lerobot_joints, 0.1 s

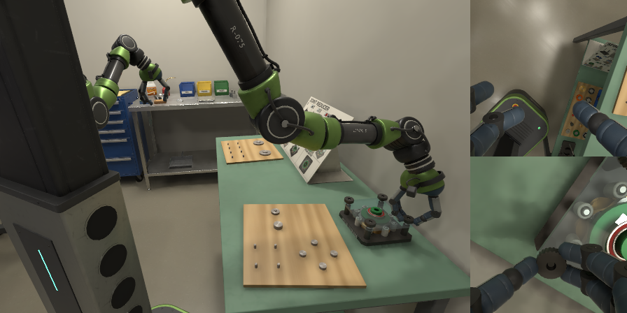R joints 54 20 64 -36 -64 -114, 352 -694 72, -1 0 -100, 33 94 0, 17, tips 0 -17 144, 12 17 146, -12 17 146. L joints 17 5 124 37 -97 127, 512 279 307, 18 3 -98, 66 -75 10, 57, tips 0 31 145, 12 -57 147, -12 -29 147. Torso joints 825. Base. Camera -345 -508 515, 82 40 -41, 42 -91 -3
{"right_j1.pos": 53.9, "right_j2.pos": 20.4, "right_j3.pos": 63.6, "right_j4.pos": -36.2, "right_j5.pos": -64.1, "right_j6.pos": -114.2, "right_grip.pos": 14, "right_thumb_x.pos": 0.0, "right_thumb_y.pos": -17.1, "right_thumb_z.pos": 143.9, "right_index_x.pos": 11.5, "right_index_y.pos": 17.4, "right_index_z.pos": 145.8, "right_middle_x.pos": -11.5, "right_middle_y.pos": 16.7, "right_middle_z.pos": 145.8, "left_j1.pos": 17.0, "left_j2.pos": 4.9, "left_j3.pos": 123.6, "left_j4.pos": 37.4, "left_j5.pos": -96.7, "left_j6.pos": 126.8, "left_grip.pos": 45, "left_thumb_x.pos": 0.0, "left_thumb_y.pos": 31.0, "left_thumb_z.pos": 145.5, "left_index_x.pos": 11.5, "left_index_y.pos": -57.4, "left_index_z.pos": 146.9, "left_middle_x.pos": -11.5, "left_middle_y.pos": -29.4, "left_middle_z.pos": 146.9, "t1.pos": 825.4, "forward.pos": 0.0, "left.pos": 0.0, "turn_left.pos": 0.0}

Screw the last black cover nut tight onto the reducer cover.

{"right_j1.pos": 53.6, "right_j2.pos": 21.3, "right_j3.pos": 62.5, "right_j4.pos": -36.9, "right_j5.pos": -65.1, "right_j6.pos": -111.2, "right_grip.pos": 2, "right_thumb_x.pos": 0.0, "right_thumb_y.pos": 6.0, "right_thumb_z.pos": 132.9, "right_index_x.pos": 11.5, "right_index_y.pos": -2.5, "right_index_z.pos": 137.8, "right_middle_x.pos": -11.5, "right_middle_y.pos": -5.2, "right_middle_z.pos": 136.7, "left_j1.pos": 17.0, "left_j2.pos": 4.9, "left_j3.pos": 123.5, "left_j4.pos": 37.3, "left_j5.pos": -96.7, "left_j6.pos": 126.8, "left_grip.pos": 45, "left_thumb_x.pos": 0.0, "left_thumb_y.pos": 31.2, "left_thumb_z.pos": 145.5, "left_index_x.pos": 11.5, "left_index_y.pos": -57.4, "left_index_z.pos": 147.0, "left_middle_x.pos": -11.5, "left_middle_y.pos": -29.9, "left_middle_z.pos": 146.8, "t1.pos": 825.4, "forward.pos": 0.0, "left.pos": 0.0, "turn_left.pos": 0.0}
